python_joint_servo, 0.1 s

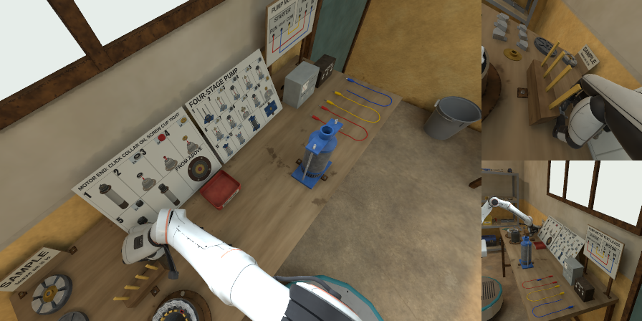R joints -6 34 93 48 37 -101, 731 192 -1, 11 3 -99, 60 79 9, 1, tips 25 49 154, 26 80 157, 9 63 89, -14 60 80, -31 60 73. Torso joints 403. Base. Camera 369 36 802, 40 -35 -84, -75 -66 -8
arm.servo_j([-0.112, 0.595, 1.620, 0.832, 0.654, -1.771])
arm.gripper.move(0.001)
arm.move_thumb(0.025, 0.049, 0.154)
arm.move_index(0.026, 0.080, 0.157)
arm.move_middle(0.009, 0.063, 0.089)
arm.move_ring(-0.014, 0.060, 0.080)
arm.move_little(-0.031, 0.060, 0.073)
torso.move(0.403)
base.move(0.000, 0.000, 0.000)

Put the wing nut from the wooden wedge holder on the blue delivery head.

arm.servo_j([-0.111, 0.579, 1.614, 0.800, 0.668, -1.742])
arm.gripper.move(0.000)
arm.move_thumb(0.025, 0.054, 0.152)
arm.move_index(0.027, 0.075, 0.154)
arm.move_middle(0.009, 0.064, 0.089)
arm.move_ring(-0.015, 0.061, 0.079)
arm.move_little(-0.030, 0.060, 0.073)
